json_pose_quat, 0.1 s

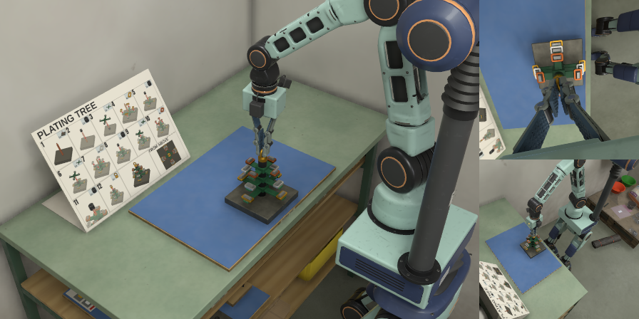R 425 -1 195, 0 0 -100, -99 -16 0, 5. Base. Camera -315 1052 1156, 48 -62 -61, -79 -61 0
{"arm": {"position": [0.425, -0.001, 0.195], "rotation": [0.001, 0.763, -0.647, 0.001], "gripper": 0.005}, "base": [0.000, 0.000, 0.000]}

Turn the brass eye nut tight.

{"arm": {"rotation": [0.001, 0.716, -0.698, 0.001], "gripper": 0.000}}
